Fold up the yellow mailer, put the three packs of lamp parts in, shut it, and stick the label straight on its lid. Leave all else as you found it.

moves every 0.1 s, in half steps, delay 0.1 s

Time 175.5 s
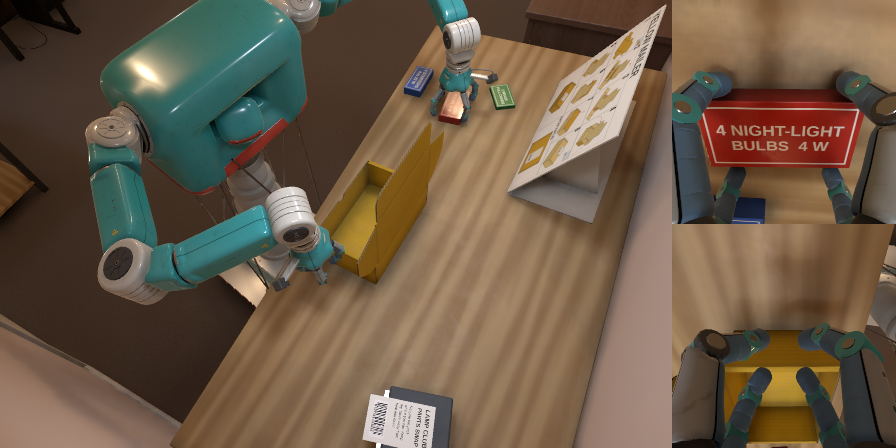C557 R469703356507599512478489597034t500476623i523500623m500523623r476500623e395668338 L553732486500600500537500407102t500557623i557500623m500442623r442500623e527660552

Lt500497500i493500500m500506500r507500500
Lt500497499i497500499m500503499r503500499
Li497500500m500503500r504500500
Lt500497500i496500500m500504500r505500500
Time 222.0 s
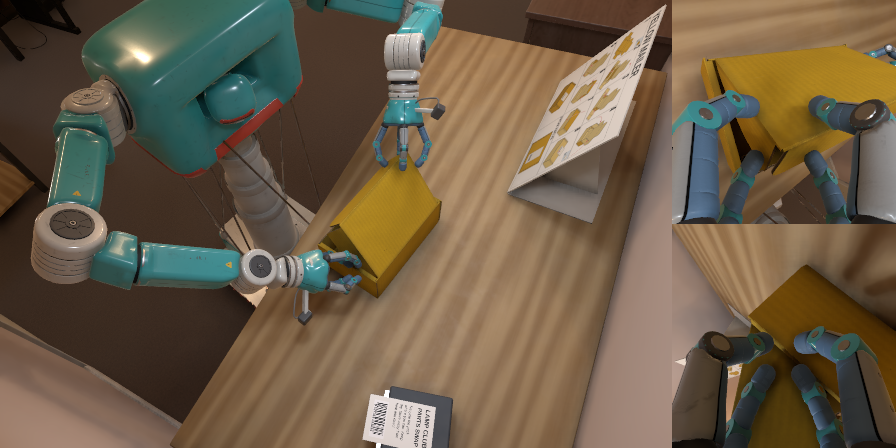C557 R483714356579556526461511591024t500480623i520500623m500517622r481500623e381643336 L511692407494577436499436423053t500534623i533500623m500467623r467500623e531673508

R498508496533502471500m500505502 L475540519491490464500
R498504498521502481500m500506502 L479536517493488466500
L483532513495484468500i499500499m500500499
Rm500506502 L486530511499484472500
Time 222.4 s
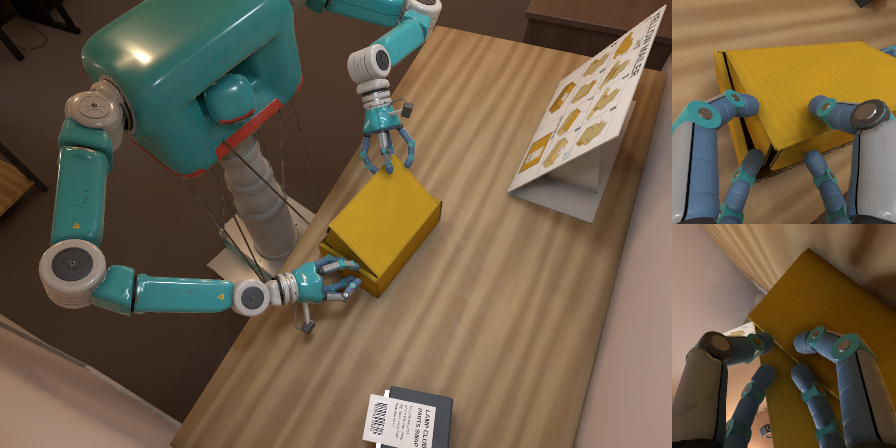C557 R483716356587534535463498593025t500480623i520500623m500518623r481500623e372662335 L506700411518570431486432428053t500534623i534500624m500467624r467500623e530679510

L488526508501486478500
L490524506501486482500
Rm500506502 L492520504503486486500t500500499i501500501m500499500r501500501
Rm500507503 L490516506514484493500m500498500
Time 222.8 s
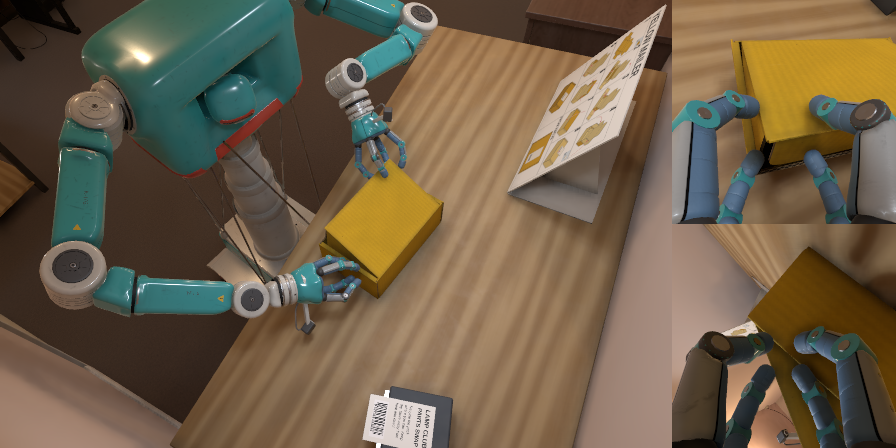C557 R483716356587533536463498593025t500480623i520500623m500518623r481500623e372663335 L504706413536565433482434427054t500534624i533500623m500467623r467500623e527685506

R498496498 L486510509526482503500t500500499i501500500r500500501e496482444
R490486488 L481512513541480512500e501448426
R477474477498500500500i501500501m500507502r499500500 L479512513553480520500r498500499e503426422
R458474454490498498500t500499500i501500500m500501499 L480512511557484524500t500499500e499420428
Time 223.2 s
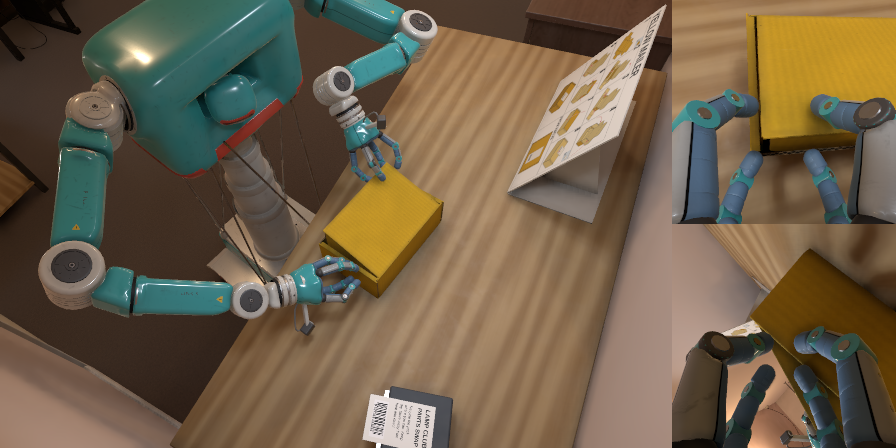C557 R482715355587534536463498593029t500480623i520500623m500523625r481500623e371662335 L501709415543576451493449414057t500536623i534500623m500466623r467500624e526681495

R447484434478498497500m500497498 L482512511553488526500e498424444
R459488434460498496500m500496498 L488518508545492526500e494438458
R484488443444498494500m500497499 L492522504537494522500t500498500e491466468
R512488453438496493500 L496516504521498513500
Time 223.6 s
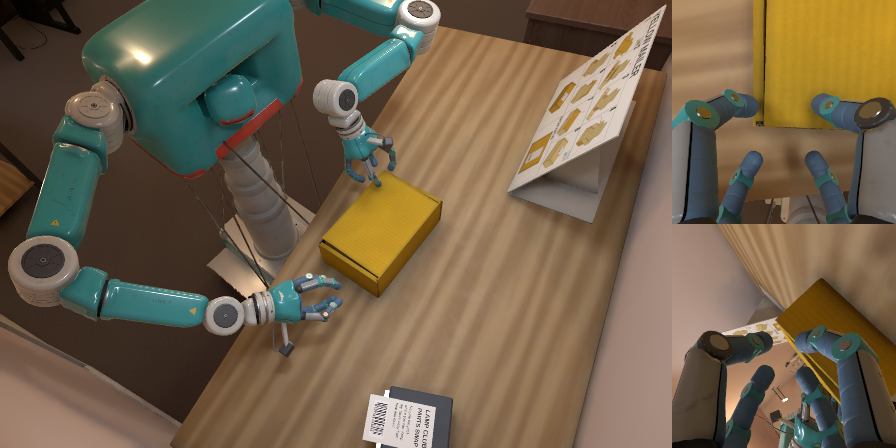C557 R473711342588537531462515591030t500479623i521500623m500523624r480500623e363655334 L498713418530595488509485402057t500536623i534500623m500465623r466500623e526665482

R534486461436496493500 L498498502t500497500i499500500m500501500r501500500
R549486470436498493500 L498460500t500496500i493500499m500507499r507500499e502464494
R555488476436498493500 L500424494500500500500t500490498i484500496m500516496r516500496e501432488
R553490478436498491500 L499416470500500506500t500501500i501500500m500499500r499500500
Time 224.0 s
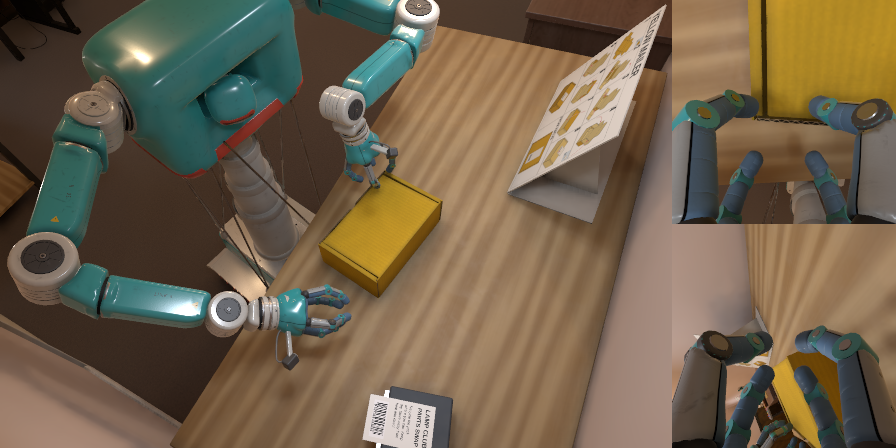C557 R480709333589543514462557573029t500479623i521500623m500521623r480500623e367654334 L497712418524597497510495401053t500533623i533500623m500467623r467500623e525661480

R553490476436496491500 L500428444502500512500m500495501
R551492472436496493500 L499446422503502516500r492500502
R545492466436498493500 L498462412501502516500i504500501
R524500457438498493500 L498468410501500516500
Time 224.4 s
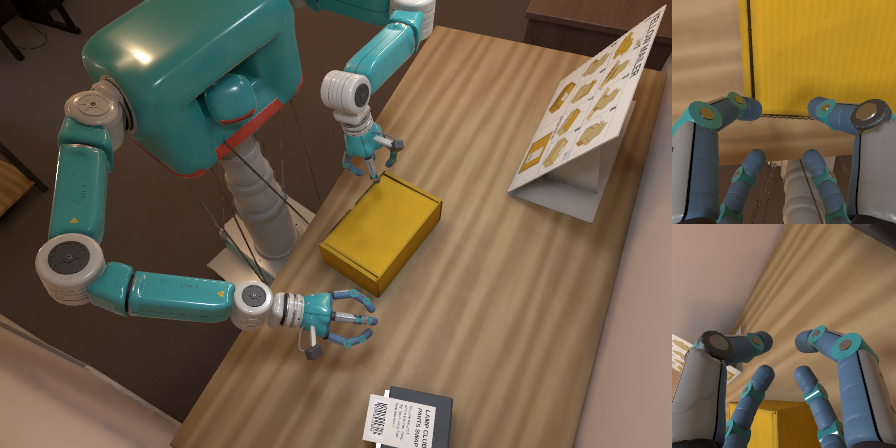C557 R492708327592539496465587535029t500479623i521500623m500521623r480500623e376658335 L497697407517599499510497401052t500533623i532500623m500468623r468500623e521651472

R502506448438498493500 L500468410501500516500
R484508451440498493500 L500470414501502514500
R472508459446496492500 L501472420500502512500
R469510465448496494500 L500478444500500510500
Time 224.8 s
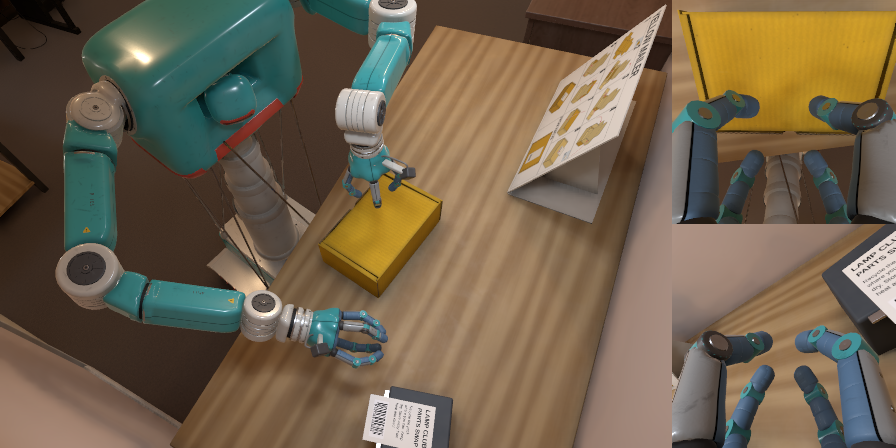C557 R494709316594528482470595491029t500479623i521500623m500521623r480500623e376669337 L497690387504600500509499400054t500534623i534500623m500467623r467500623e509647458

R467510467450498494500
R471508473452498492500 L502496498
R471508473454498494500
R469508467458498496500e499608566
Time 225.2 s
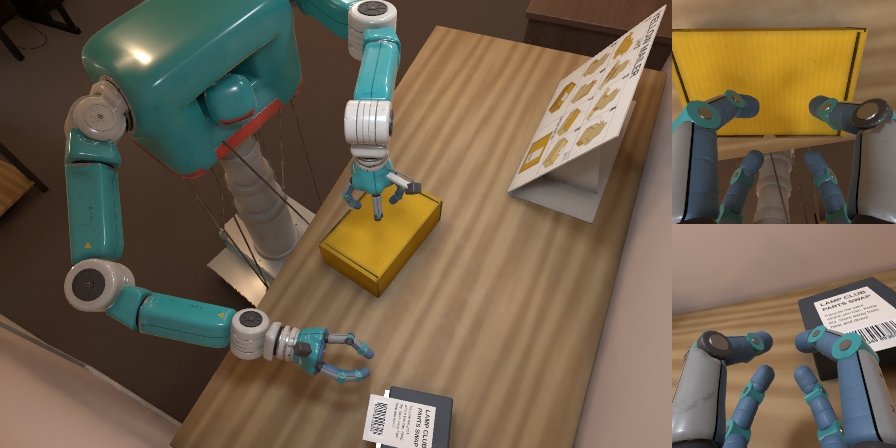C557 R488711309596515477476586455029t500479623i521500623m500521623r480500623e369688343 L497688380500600500509500400054t500534623i534500623m500467623r467500623e501644452

R468506463460498494500e517590567
R463516439472500495500
R461522418 L500498502
R474514441496500498500
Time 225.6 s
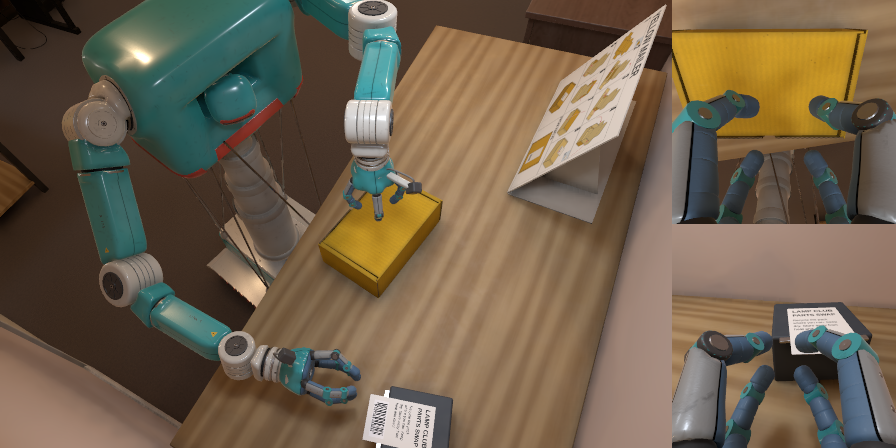C557 R481714299597505475479571433029t500479623i521500623m500521623r480500623e371706355 L497688380500600500509500400054t500534623i534500623m500467623r467500623e501644452

R491500478
hold
hold
R498496500
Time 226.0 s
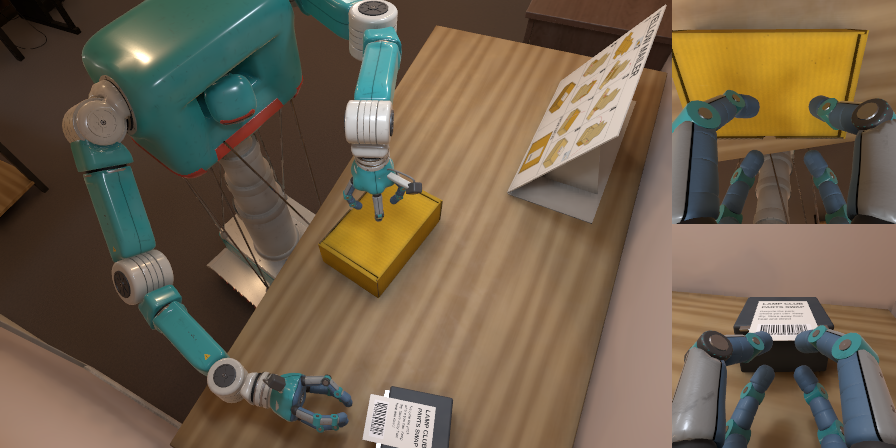C557 R478717291597504475480571432029t500479623i521500623m500521623r480500623e376706356 L497688380500600500509500400054t500534623i534500623m500467623r467500623e501645452

hold
hold
R498494500
hold
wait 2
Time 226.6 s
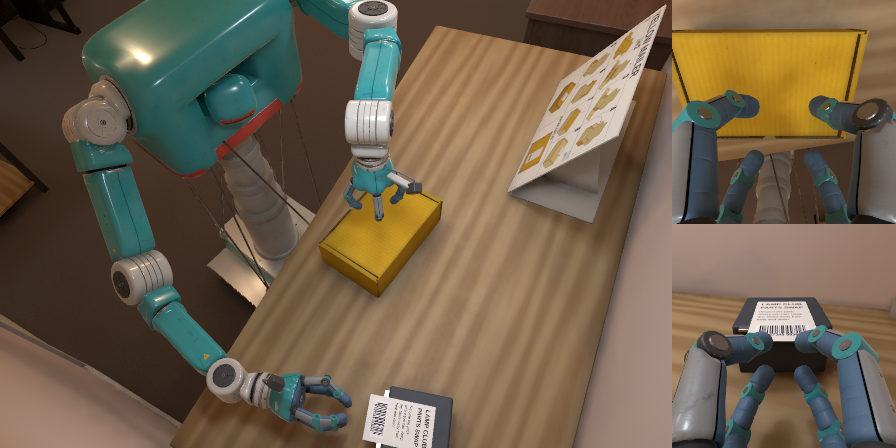C557 R478717291597504475479570432029t500479623i521500623m500521623r480500623e376705355 L497688380500600500509500400054t500534623i534500623m500467623r467500623e501645452

R500500504
R502504504500498500500t500502500i498500500m500498500r502500500
R512504500t500504499i494500498m500493497r507500497
R526500495t500502501i498500501m500498500r501500500
R534498493t500504498i493500497m500492497r508500497
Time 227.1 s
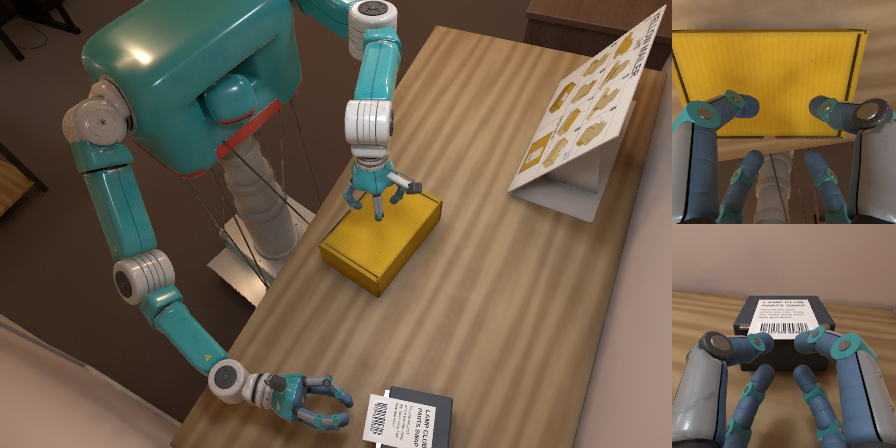C557 R479718291597504476480570432025t500481623i519500623m500519623r482500623e378705356 L497688380500600500509500400054t500534623i534500623m500467623r467500623e501645452

R534498493t500501501i499500501m500499501r501500501
R534498493t500504501i496500501m500497501r503500501
R530498493m500498501r502500501
R518496497t500505500i496500500m500496500r504500500
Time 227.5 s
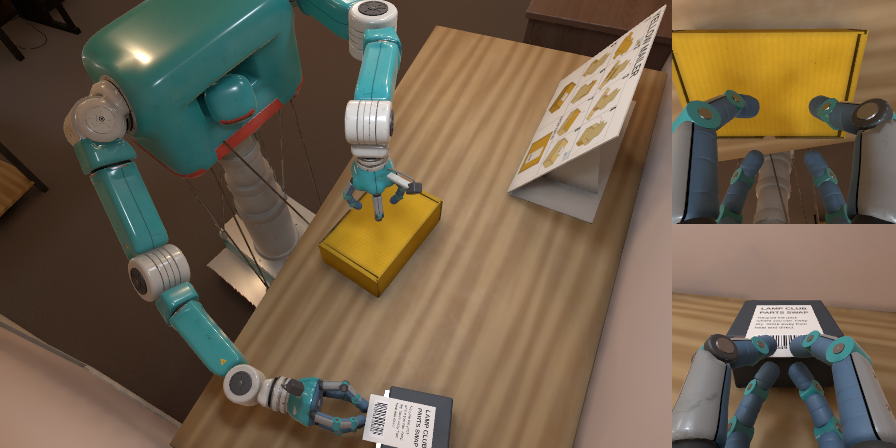C557 R487718289597504476480570432018t500484623i515500623m500515623r485500623e388701355 L497688380500600500509500400054t500534623i534500623m500467623r467500623e501645452

R504496500t500506500i494500500m500495500r505500500
Rt500506499i494500499m500496500r505500500
Rt500505500i494500500m500496500r505500500
Rt500505500i494500500m500495500r505500500
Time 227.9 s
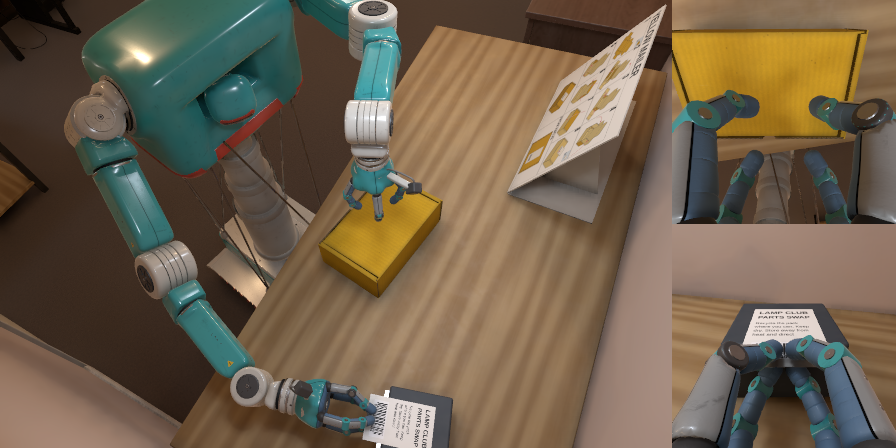C557 R489718288597504476480570432007t500490623i510500623m500511623r490500623e392698355 L497688380500600500509500400054t500534623i534500623m500467623r467500623e501645452

Rt500500499i494500500m500495500r501500500
Rt500503498i495500497m500496498r505500497
R496486502t500510494i486500491m500487492r514500491
R490476504t500516491i478500484m500479485r523500485
